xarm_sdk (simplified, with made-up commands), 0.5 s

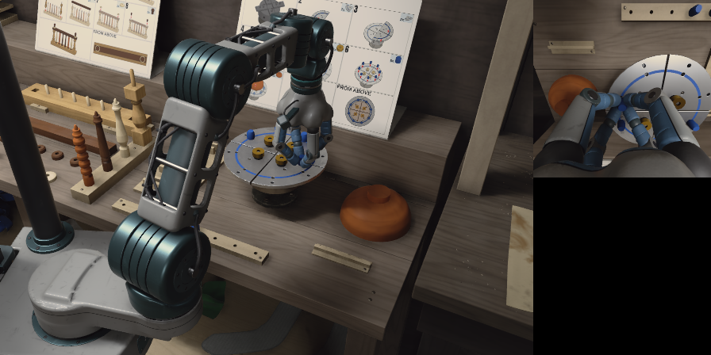R 425 350 152, 0 0 -100, -38 92 0, 12, tips 0 -16 157, 16 0 156, 0 15 157, -15 0 157. Base. Camera 424 -576 786, -6 80 -60, 100 8 0
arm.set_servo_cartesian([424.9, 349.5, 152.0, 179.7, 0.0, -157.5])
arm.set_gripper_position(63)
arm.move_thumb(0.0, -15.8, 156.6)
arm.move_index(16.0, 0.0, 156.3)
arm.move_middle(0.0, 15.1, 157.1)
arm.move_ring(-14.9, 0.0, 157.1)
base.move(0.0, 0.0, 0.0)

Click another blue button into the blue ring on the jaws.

arm.set_servo_cartesian([427.0, 351.4, 140.7, 179.9, 0.0, -157.4])
arm.set_gripper_position(0)
arm.move_thumb(0.0, -6.8, 152.6)
arm.move_index(3.0, -1.0, 149.3)
arm.move_middle(0.0, 0.1, 149.1)
arm.move_ring(0.1, -1.0, 149.1)
base.move(0.2, 0.0, 0.0)
